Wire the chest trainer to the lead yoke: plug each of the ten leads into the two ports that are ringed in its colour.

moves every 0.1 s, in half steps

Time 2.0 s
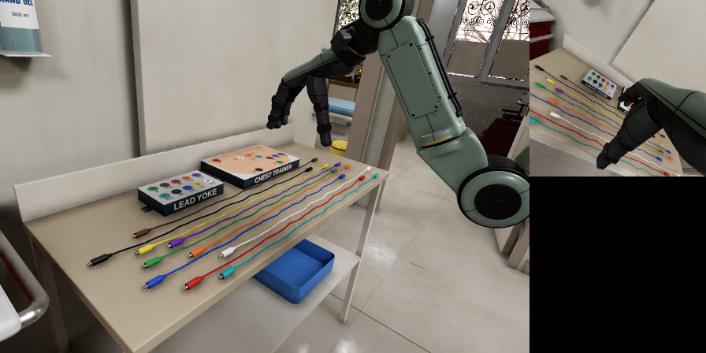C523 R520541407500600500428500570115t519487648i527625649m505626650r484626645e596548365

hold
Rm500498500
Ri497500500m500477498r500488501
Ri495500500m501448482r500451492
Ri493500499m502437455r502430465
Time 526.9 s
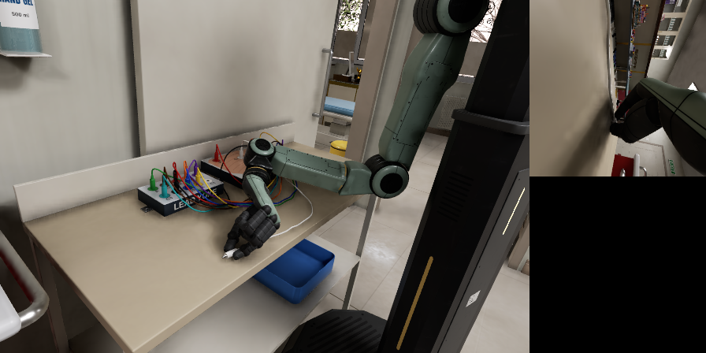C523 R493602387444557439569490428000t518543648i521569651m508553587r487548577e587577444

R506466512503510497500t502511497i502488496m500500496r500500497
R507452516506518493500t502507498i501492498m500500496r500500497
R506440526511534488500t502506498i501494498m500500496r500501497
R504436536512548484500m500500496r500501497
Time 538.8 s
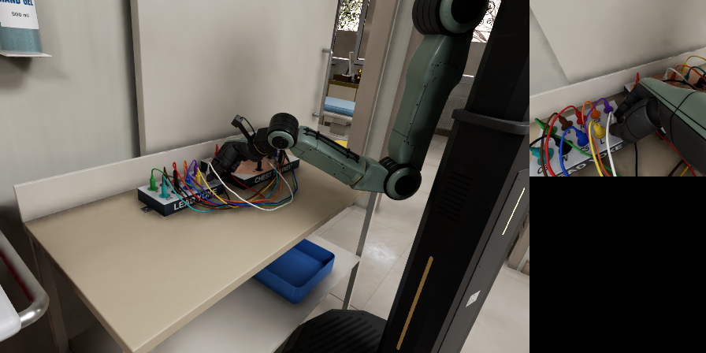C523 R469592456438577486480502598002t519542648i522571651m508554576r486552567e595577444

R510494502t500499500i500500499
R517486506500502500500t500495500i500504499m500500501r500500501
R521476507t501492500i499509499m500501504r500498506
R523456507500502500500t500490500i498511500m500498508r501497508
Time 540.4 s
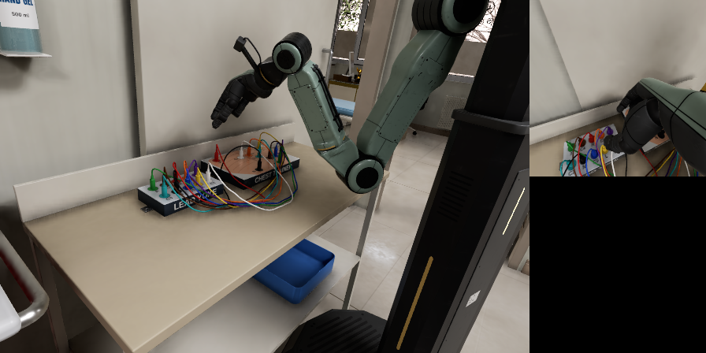C523 R472550453444582489480500598038t519517648i520595650m508553589r487548580e567572439

hold
hold
hold
hold
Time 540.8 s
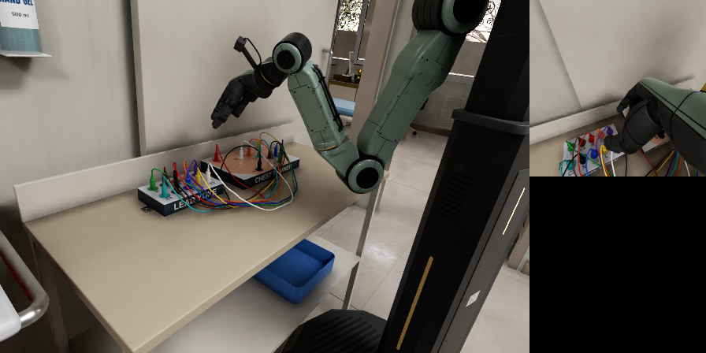C523 R472550453444582489480500598038t519517648i520595650m508553589r487548580e567572439

hold
hold
hold
hold
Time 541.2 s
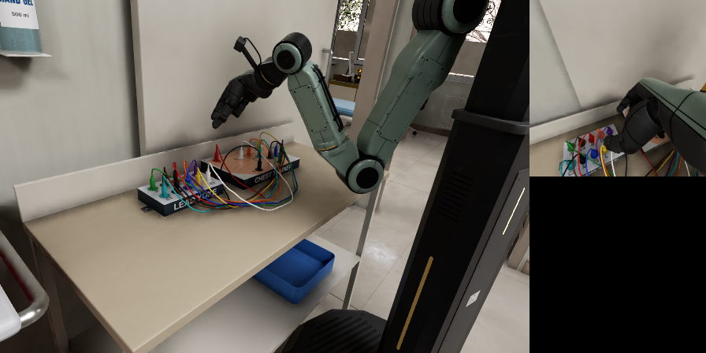C523 R472550453444582489480500598038t519517648i520595650m508553589r487548580e567572439

done
